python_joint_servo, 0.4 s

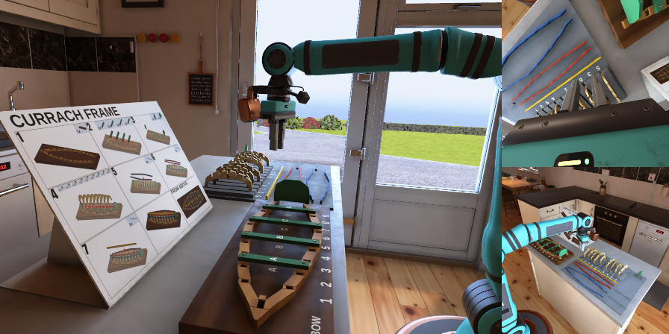R joints 9 0 94 1 86 17, 647 -93 153, 0 1 -100, 44 90 1, 22. Camera 573 828 309, 15 -96 -23, -99 -16 3
arm.servo_j([0.161, -0.006, 1.642, 0.010, 1.508, 0.296])
arm.gripper.move(0.022)

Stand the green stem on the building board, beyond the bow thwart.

arm.servo_j([0.306, 0.097, 1.532, 0.000, 1.510, 0.438])
